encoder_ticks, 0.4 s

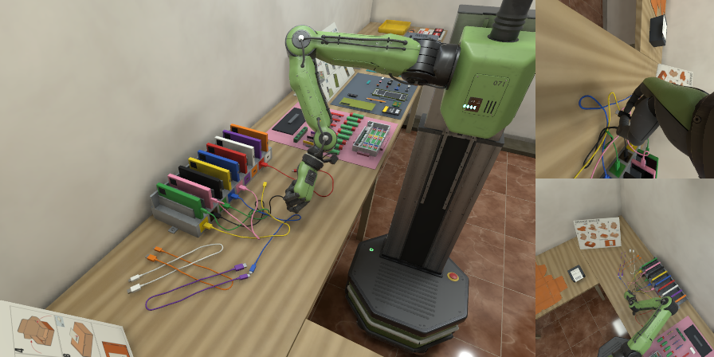R joints -49 103 125 -49 51, 410 -434 78, 20 -66 -73, 86 47 -19, 1, tips 19 36 106, 18 59 107, 6 46 62, -10 43 56. Torso joints 687. Base. Camera 1108 -134 789, -69 -35 -63, -44 90 -2
1489,3226,3472,1486,2631,1,19,36,106,18,59,107,6,46,62,-10,43,56,687,0,0,2048

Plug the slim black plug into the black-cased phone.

1519,3189,3559,1219,2358,0,20,43,102,20,52,103,7,45,61,-10,43,55,687,0,0,2048
